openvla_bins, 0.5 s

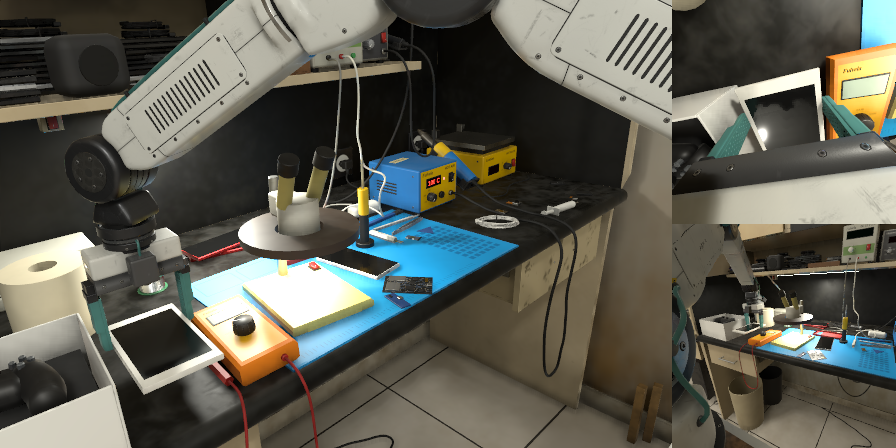R -256 136 678, 6 93 35, 79 -26 56, 100. Camera 420, -5 -93 -35

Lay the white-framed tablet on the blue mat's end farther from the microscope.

200 115 85 125 78 110 204
